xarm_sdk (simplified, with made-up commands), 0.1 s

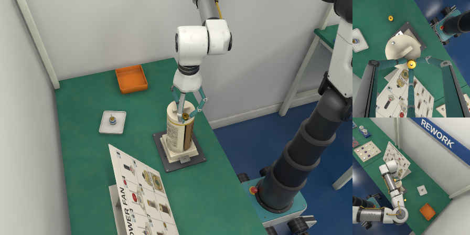R 479 -132 251, 0 1 -100, -40 92 1, 29, tips 0 -21 199, 18 10 199, -18 10 200. Base. Camera 701 428 979, -20 -60 -78, -96 29 3
arm.set_servo_cartesian([479.0, -131.9, 251.0, 179.6, 0.0, -156.7])
arm.set_gripper_position(141)
arm.move_thumb(0.0, -20.8, 198.9)
arm.move_index(18.2, 10.4, 199.5)
arm.move_middle(-18.3, 10.1, 199.6)
base.move(0.0, 0.0, 0.0)

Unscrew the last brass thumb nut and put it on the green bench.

arm.set_servo_cartesian([479.1, -131.5, 250.7, 179.6, -0.1, -192.2])
arm.set_gripper_position(149)
arm.move_thumb(0.0, -21.7, 199.3)
arm.move_index(18.8, 10.4, 199.4)
arm.move_middle(-18.7, 10.2, 199.7)
base.move(0.0, 0.1, 0.0)
